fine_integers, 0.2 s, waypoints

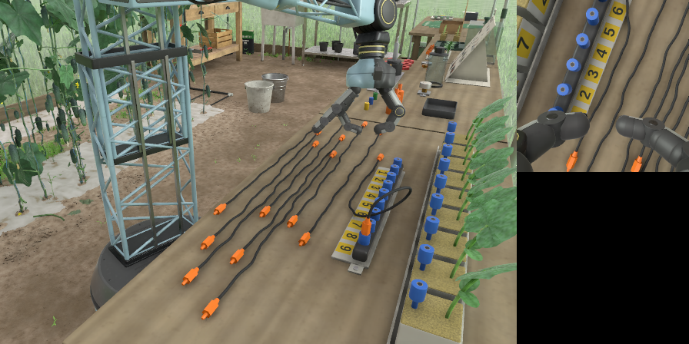R 672 215 124, 22 -19 -96, -76 -65 -5, 27, tips 0 -26 158, 30 125 157, 0 24 160, -30 124 157. Base. Camera 1194 -621 495, -66 60 -45, 67 74 1
67225,21498,12423,27483,-12768,4403,2679,0,-2616,15776,3034,12454,15717,0,2394,16013,-3034,12441,15728,0,0,0

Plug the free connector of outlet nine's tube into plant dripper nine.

65747,27887,12205,26469,-15227,1797,2661,0,-2662,15790,3034,12448,15723,0,2412,16027,-3034,12446,15724,20,0,0
